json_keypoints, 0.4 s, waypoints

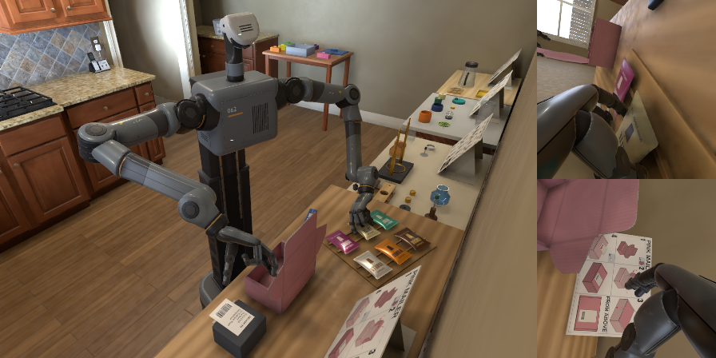R 600 -308 299, 60 -23 -77, 35 94 0, 96, tips 17 -13 122, 29 106 123, 6 107 125, -13 40 67. L 453 327 34, 58 -3 -82, -5 100 -7, 46, tips 15 -4 124, 27 -89 125, 6 -44 72, -13 -40 64. Base. Camera 1124 -607 971, -69 48 -54, 58 82 -2
{"right": {"points": [527.9, -281.0, 391.3, 579.9, -362.4, 299.6, 620.2, -253.6, 299.2], "thumb": [16.9, -12.9, 121.9], "index": [29.1, 106.0, 123.5], "middle": [5.6, 107.0, 124.6], "ring": [-13.1, 40.1, 66.6]}, "left": {"points": [383.6, 330.7, 131.5, 451.3, 359.8, 31.1, 454.4, 293.9, 35.9], "thumb": [15.2, -4.2, 123.7], "index": [27.4, -89.4, 125.3], "middle": [5.6, -44.2, 71.9], "ring": [-13.2, -40.4, 63.8]}, "base": [0.0, 0.0, 0.000]}

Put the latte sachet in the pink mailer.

{"right": {"points": [527.6, -281.4, 391.3, 579.7, -362.7, 299.5, 620.0, -254.0, 299.3], "thumb": [16.8, -12.7, 121.9], "index": [29.1, 105.9, 123.5], "ring": [-13.0, 40.1, 66.4]}, "left": {"points": [368.8, 296.1, 187.9, 436.5, 317.8, 88.3, 439.7, 269.8, 91.6], "thumb": [17.6, -23.9, 123.6], "index": [26.4, -71.5, 124.4], "middle": [5.6, -44.3, 67.8], "ring": [-13.2, -40.4, 59.7]}}
